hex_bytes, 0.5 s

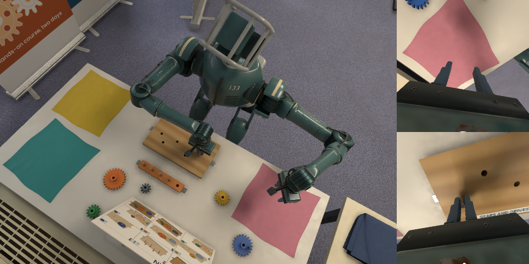R 74 1107 424, 0 100 0, -86 0 51, 11. L 383 999 215, -1 100 0, -8 0 100, 50. Base. Camera 1955, 5 90 43, 100 -6 0

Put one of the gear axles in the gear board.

801800831800800800FFF8008008008008008008BA800800800
